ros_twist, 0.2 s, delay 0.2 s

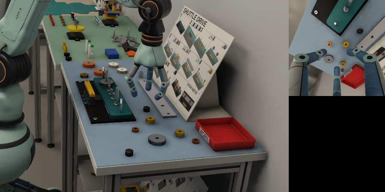R 353 -258 121, 0 2 -100, 99 11 0, 59, tips 0 -38 146, 32 19 146, -33 19 146. Base. Camera -41 -1401 639, 29 87 -40, 95 -29 8

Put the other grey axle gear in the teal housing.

twist: {linear: {x: 0.026, y: -0.147, z: -0.137}, angular: {x: 0.00, y: 0.00, z: 0.06}}
gripper: {position: 0.060}
thumb: {thumb_x: 0.000, thumb_y: 0.000, thumb_z: 0.000}
index: {index_x: 0.000, index_y: 0.000, index_z: 0.000}
middle: {middle_x: 0.000, middle_y: 0.000, middle_z: 0.000}
cmd_vel: {linear: {x: 0.000, y: 0.000}, angular: {z: 0.00}}
